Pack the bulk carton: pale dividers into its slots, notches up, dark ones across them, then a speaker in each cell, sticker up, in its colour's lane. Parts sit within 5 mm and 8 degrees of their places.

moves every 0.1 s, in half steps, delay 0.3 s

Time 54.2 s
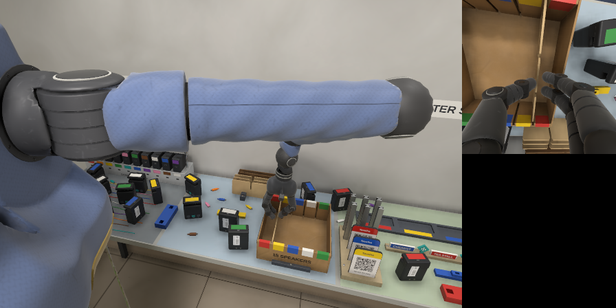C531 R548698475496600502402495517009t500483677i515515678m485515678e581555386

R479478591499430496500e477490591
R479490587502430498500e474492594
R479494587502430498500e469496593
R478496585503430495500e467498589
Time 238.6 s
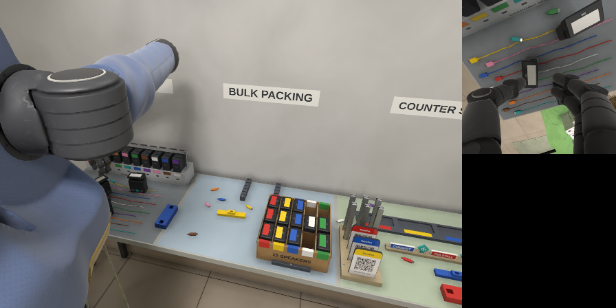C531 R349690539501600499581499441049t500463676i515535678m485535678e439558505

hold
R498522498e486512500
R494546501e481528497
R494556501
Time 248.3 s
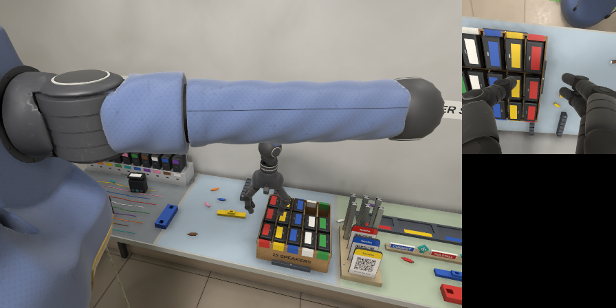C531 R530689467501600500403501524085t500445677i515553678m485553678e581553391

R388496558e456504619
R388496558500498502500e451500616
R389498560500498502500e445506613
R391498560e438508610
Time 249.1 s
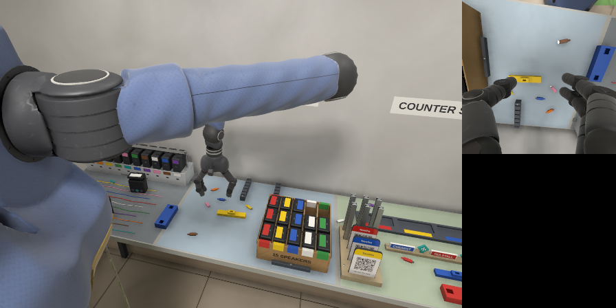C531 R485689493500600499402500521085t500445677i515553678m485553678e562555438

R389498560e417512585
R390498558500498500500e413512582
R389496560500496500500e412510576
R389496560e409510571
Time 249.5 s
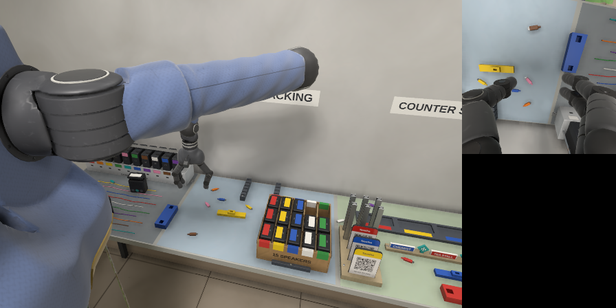C531 R458689509500600499402500519085t500445677i515553678m485553678e540557466

R389498560502498502500e406512565
R389498560e405512559
R388498558502498500500e400508556
R390498558502496500500
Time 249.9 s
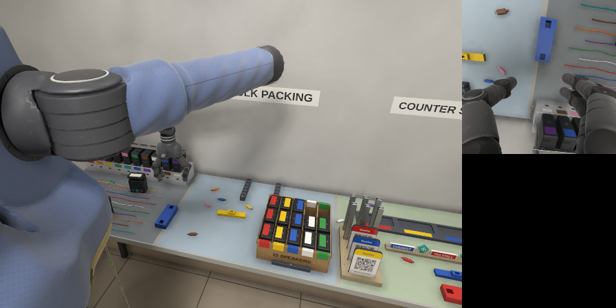C531 R433689523500600499402501517085t500445677i515553678m485553678e518559483

R390498558
R392498557502498500500
R400498554502498500500e396510534
R420496542e417504525
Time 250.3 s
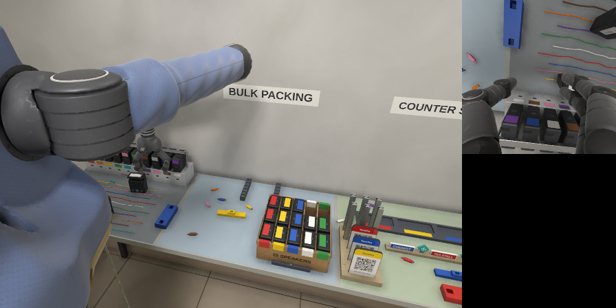C531 R409689537500600499401500515085t500445677i515553678m485553678e495561495

R448496527e447504513
R476496512
R492496501
R500498498
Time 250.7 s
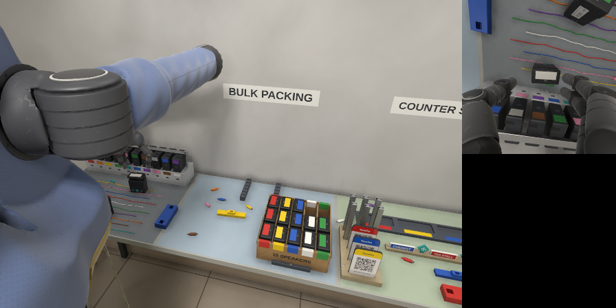C531 R390690548501600499401501514085t500445677i515553678m485553678e477562501

hold
R498502498
R497520496500498500500
R499540494
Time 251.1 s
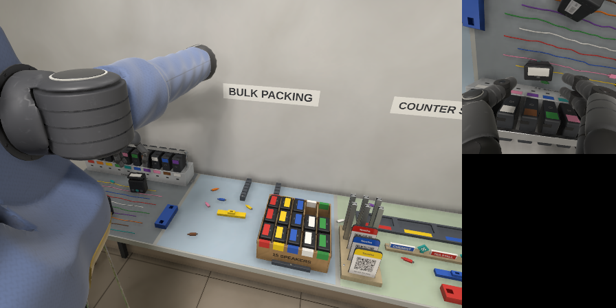C531 R388689549500600500401500514085t500445677i515553678m485553678e476562501

R501554494
R501556496
R500546498
R497532496e488522500
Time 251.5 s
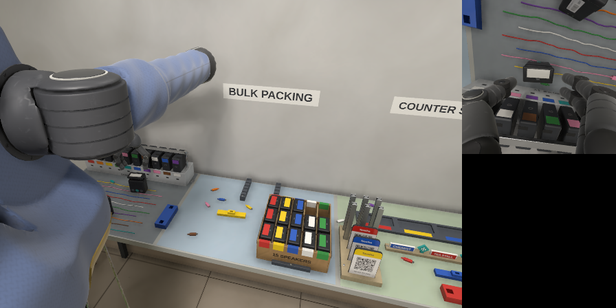C531 R388696548500600499401500513085t500445677i515553678m485553678e474568500

R497514496e492506501
Re496502501
hold
hold
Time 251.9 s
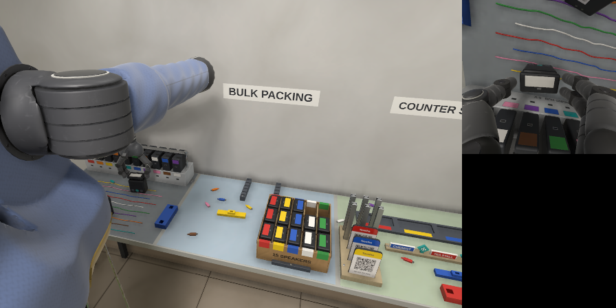C531 R389705548500600499401500513085t500445677i515553678m485553678e473572500

Rt500504500i500496500m500496500
Rt500505500i500495500m500495500
Rt500505500
Rt500505500i500495500m500495500
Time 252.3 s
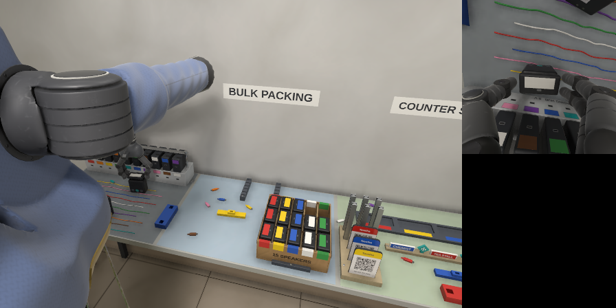C531 R389706548500600500401500513085t500445677i515553678m485553678e473572500

Rt500505500i500495500m500495500
Rt500501500i500500499m500499500
Rt500505499i500497499m500497499
Rt500510499i500493499m500493499
R498494498t500513498i500490499m500490499
R498472498
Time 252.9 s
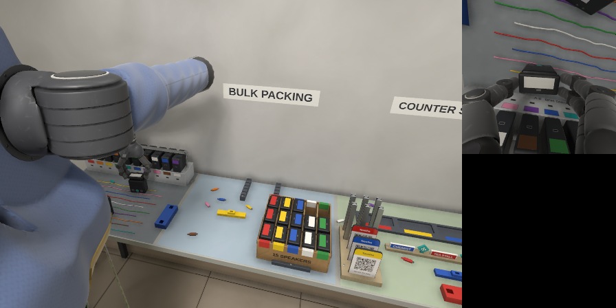C531 R389706548500600500401500513075t500451677i515549678m485548678e473572500

R502446498t500513498i500489499m500489499
R515414493500504500500
R534396486500510500500
R563398479500516500500e578442482
R590418468498522500500e593452474
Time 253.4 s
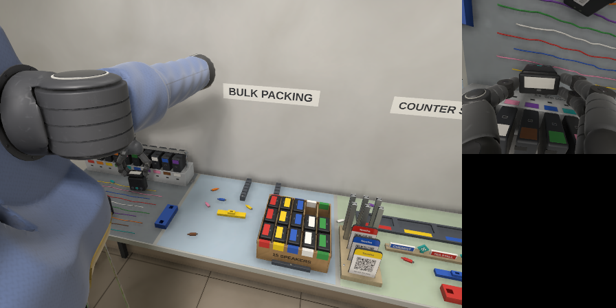C531 R389698548500600500401500514073t500452676i515548678m485548678e477566500

R608442465498526500500e603470464
R619466461498530498500e608486455
R623484458498532498500e608500447
R621494461498530498500e605502441
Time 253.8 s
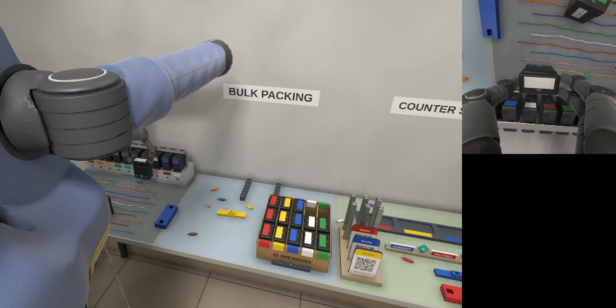C531 R405679543499600501404499527073t500452676i515548678m485548678e498555494

R621496461500530500500e604498435
R620500457500532500500e601506430
R623494458498532498500e598500424
R621496459498530498500e590498423
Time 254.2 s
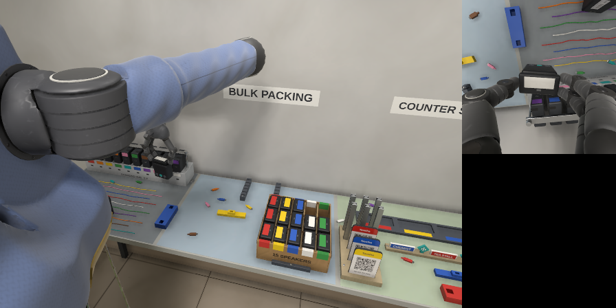C531 R429676536500600500411500546073t500452676i515548678m485548678e516554484

R621496459500530498500e586500420
R621496461500530500500e583502415
R621496461498530500500e578500411
R621496461498532498500e572500410
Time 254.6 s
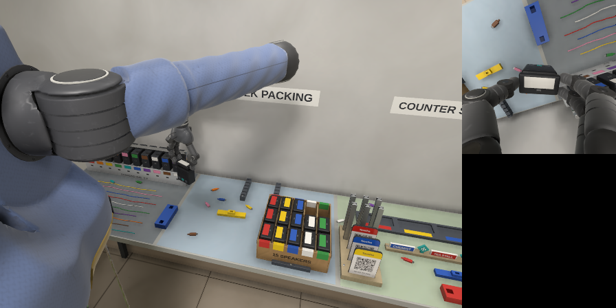C531 R456676526500600500425500566073t500452676i515548678m485547678e538554467

R619496459500532498500e565502409
R619496459500530498500e561498408
R621496459500530498500e558496403
R621496461500530500500e552500404
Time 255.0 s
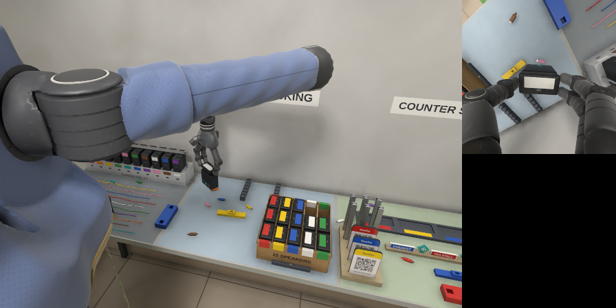C531 R486676517500600500445500583073t500452676i515548678m485547678e560554442

R621492461500530500500e545496409
R619496459500530498500e538498414
R621494461500532498500
R621496461500532498500
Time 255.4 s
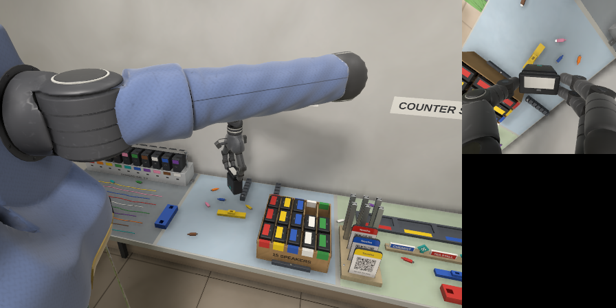C531 R514676507499600500465500594073t500452676i515548678m485547678e571553421

R621498459500530498500
R621496461500530498500
R621494461500532498500
R619494459500530498500e513494437
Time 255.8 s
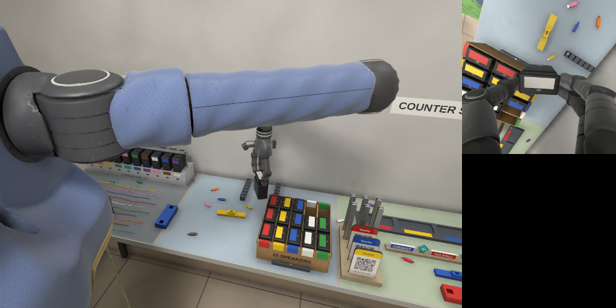C531 R541676499500600500488500599073t500452676i515548678m485547678e578553402

R619494459502530498500e511494445
R611494462502528498500
R586496469500522500500
R558496482500516500500
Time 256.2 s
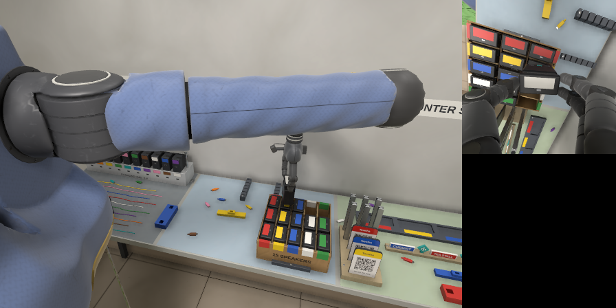C531 R564676491500600499509501600073t500452676i515548678m485547678e581552391

R527494491
hold
hold
R498496498500500498500
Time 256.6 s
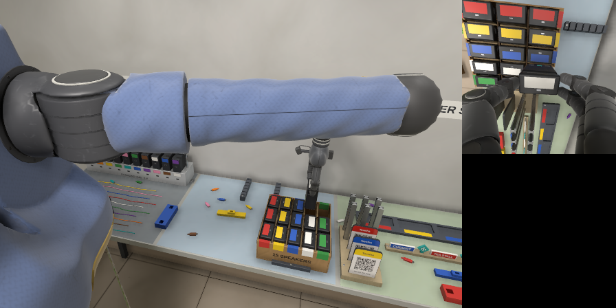C531 R584676485499600500526500596073t500452676i515548678m485547678e582552383

R498498498
R495514497
R493530497
R493538497
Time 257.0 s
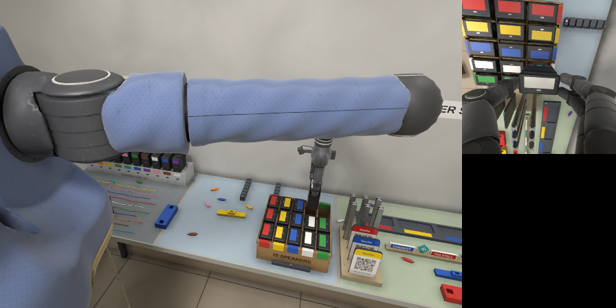C531 R585676484500600500527500596073t500452676i515548678m485547678e582552382

R495540497
R497544496
R498548498500500500500
R495548497
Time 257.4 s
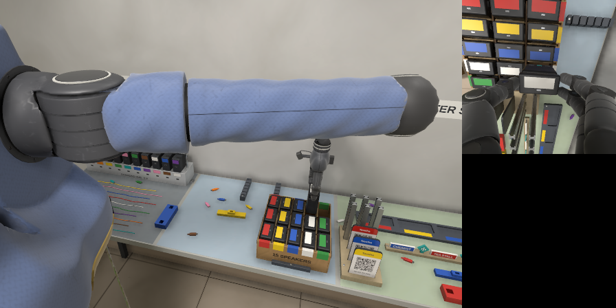C531 R585684484500600499527501596073t500452676i515548678m485547678e582554385

R497544496
R497532496e496504525
R497520496e497502517
R498506498
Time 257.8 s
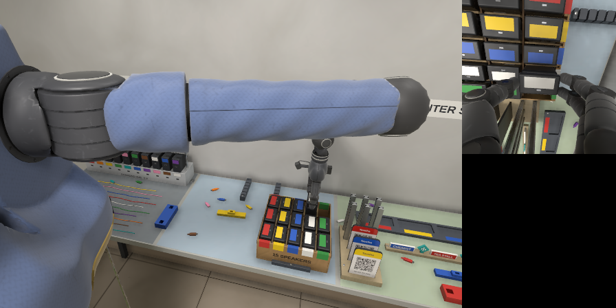C531 R585695484500600499527501596073t500452676i515548678m485547678e581557390

hold
hold
hold
R498496498t500510499i500492499m500492499
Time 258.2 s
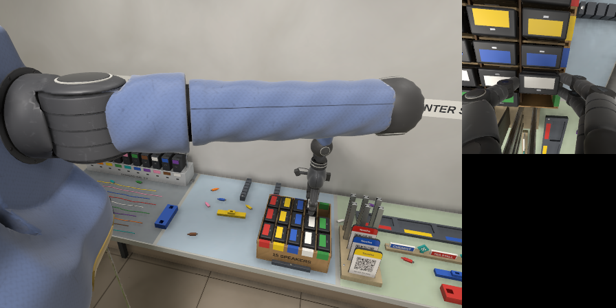C531 R585700484500600499527501596073t500452676i515548678m485547678e581557391

Rt500503500i500497500m500497500
Rt500499500i500501500m500501500
Rt500498500i500502500m500502500
Rt500497500i500503500m500503500
Rt500496500i500504500m500504500
Rt500495500m500504500
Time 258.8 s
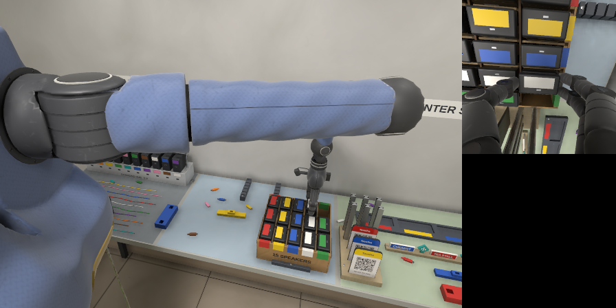C531 R585700484500600499527501596076t500451677i515549678m485549678e580557391

hold
hold
Ri500501500
R496492499
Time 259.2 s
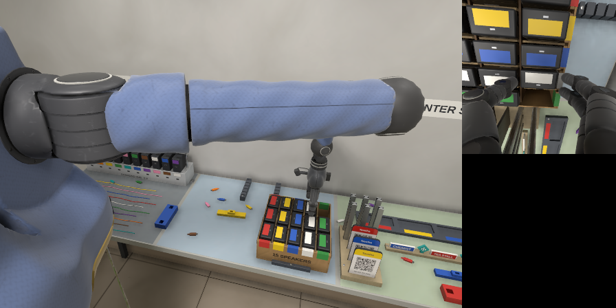C531 R585700484500600499527501596085t500445676i515553678m485553678e581557391

R490476500500498500500
R476456500500496500500
R440448502500490500500
R406452506500484500500
R386466508500480500500
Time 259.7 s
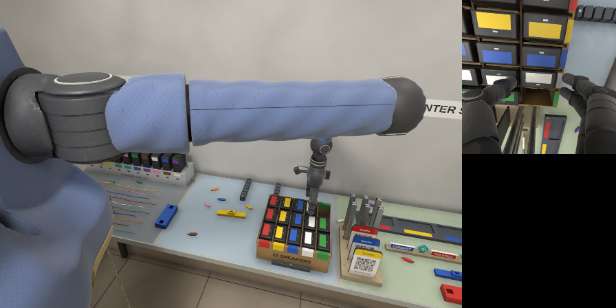C531 R584697484500600499526501597085t500445676i515553678m485553678e581556390

R376480511500478500500
R374492512498478500500e490498548
R374496512498478500500e488496557
R374496510500478502500
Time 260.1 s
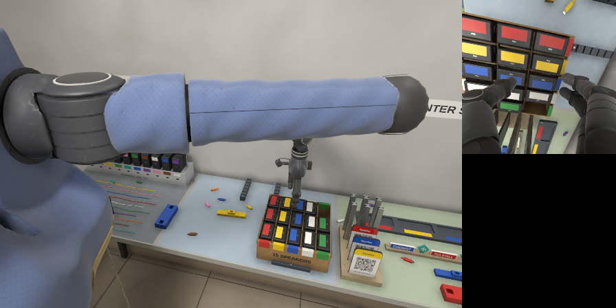C531 R560688486501600500512500599085t500445676i515553678m485553678e581555391

R373498508500478502500
R373496508498478502500
R373498508498478502500
R374498510500478500500e471508578
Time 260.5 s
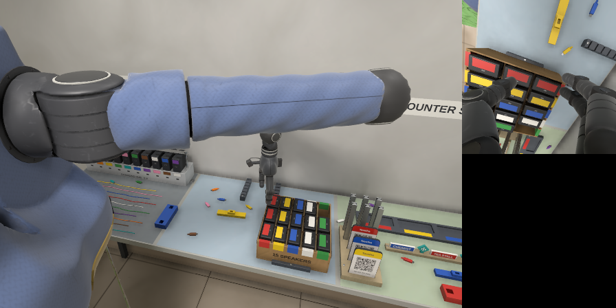C531 R536688489501600500497500600085t500445676i515553678m485553678e578555400

R372498510500478500500e466508583
R372498510500478502500e462508584
R374498510500478502500e458508584
R376498510500478502500e450510588
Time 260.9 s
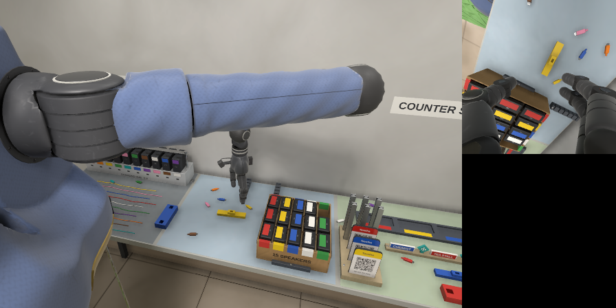C531 R505688492501600499478501598085t500445676i515553678m485553678e571558422

R373496508500478500500
R373498508500478500500
R374498510500478502500
R374498510500478502500e424514588
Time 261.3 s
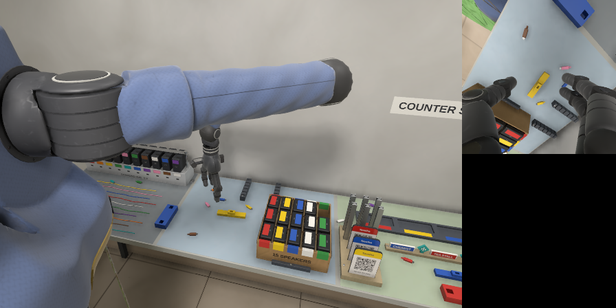C531 R477689495501600500462501592085t500445676i515553678m485553678e559560443

R374498510500478500500e420508589
R374498510500478500500e415514584
R373498508500478502500e414514576
R376496510500478502500e407512573
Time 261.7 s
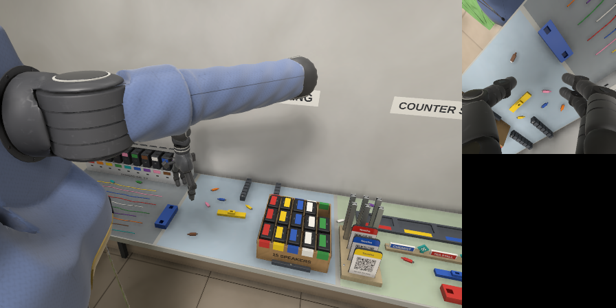C531 R450689498501600500447500585085t500445676i515553678m485553678e542563463

R376498510500478500500e401510572
R374498510500478500500
R374498510500478500500
R375498508500478502500e392510553
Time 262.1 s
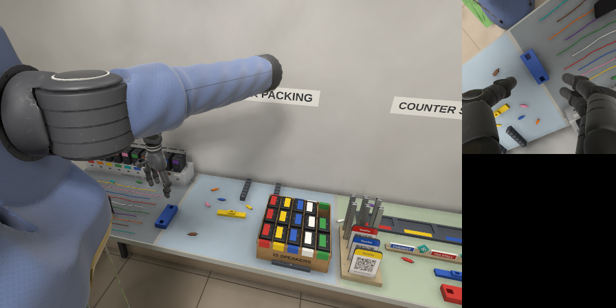C531 R423689501501600499433501574085t500445676i515553678m485553678e520565481

R375498508500478502500
R374498510502478502500
R376498509502478500500e385502538
R380498509500480500500e375470538
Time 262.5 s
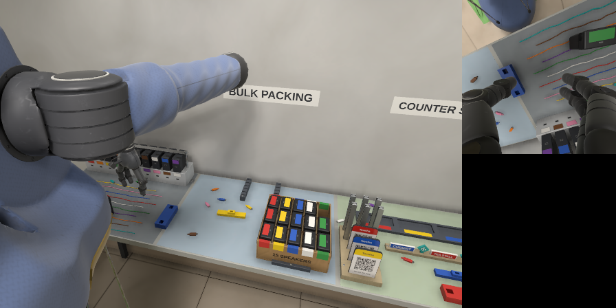C531 R395689504500600499422501562085t500445676i515553678m485553678e495567494

R388498507500482502500e387466530
R412498507502484502500
R440498502502488502500
R470496501
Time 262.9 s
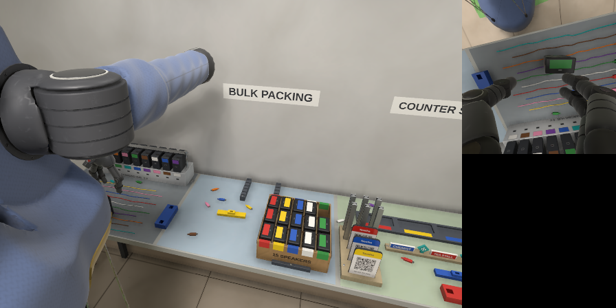C531 R369690506501600499413501549085t500445676i515553678m485553678e468563502

R490498500
hold
hold
R495520497
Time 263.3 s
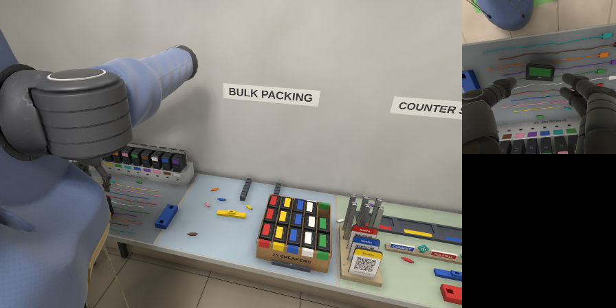C531 R361690507500600500410500544085t500445676i515553678m485553678e460563504

R495544497
R497558496e489540496
R498558498500502500500e489538496
R497546496e493534495
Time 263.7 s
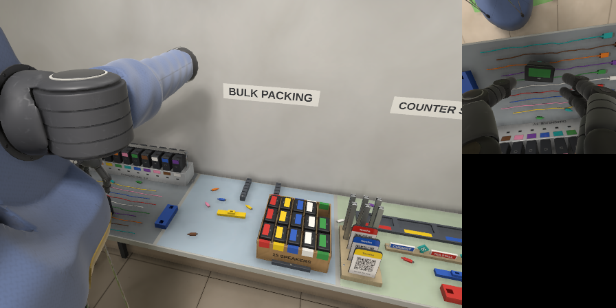C531 R360694507500600500410500544085t500445676i515553678m485553678e459567503

R499532496e497524496
R500514498
hold
hold
